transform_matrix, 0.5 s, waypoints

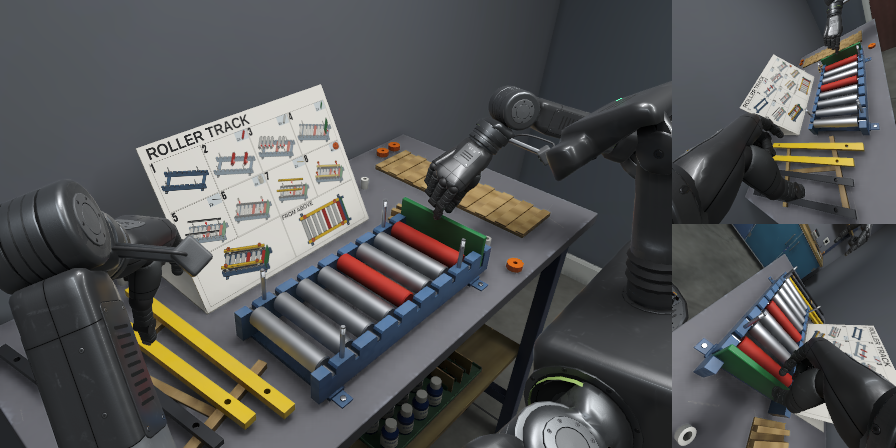R 476 -195 109, 27 1 -96, 5 100 2, 9, tips 15 30 124, 16 64 126, 6 43 74, -10 40 66, -21 39 60. L 460 393 269, 11 -12 -99, -60 78 -16, 54, tips 15 1 124, 16 -93 125, 6 -44 74, -10 -40 66, -21 -39 60. Base. Camera 1 607 693, 57 -60 -56, -72 -70 2
right matrix: -0.960 0.050 0.275 0.476 0.055 0.998 0.009 -0.195 -0.274 0.023 -0.961 0.109; gripper: 0.009; thumb: 0.015 0.030 0.124; index: 0.016 0.064 0.126; middle: 0.006 0.043 0.074; ring: -0.010 0.040 0.066; little: -0.021 0.039 0.060
left matrix: -0.791 -0.602 0.113 0.460 -0.612 0.782 -0.119 0.393 -0.017 -0.163 -0.986 0.269; gripper: 0.054; thumb: 0.015 0.001 0.124; index: 0.016 -0.093 0.125; middle: 0.006 -0.044 0.074; ring: -0.010 -0.040 0.066; little: -0.021 -0.039 0.060
base: 0.000 0.000 0.000

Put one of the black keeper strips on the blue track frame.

right matrix: -0.929 0.312 0.198 0.466 0.327 0.944 0.047 -0.252 -0.172 0.108 -0.979 0.196; little: -0.021 0.039 0.059
left matrix: -0.912 -0.375 0.168 0.536 -0.386 0.922 -0.038 0.393 -0.141 -0.100 -0.985 0.177; gripper: 0.021; thumb: 0.015 -0.022 0.124; index: 0.015 -0.069 0.125; middle: 0.007 -0.044 0.075; ring: -0.010 -0.040 0.067
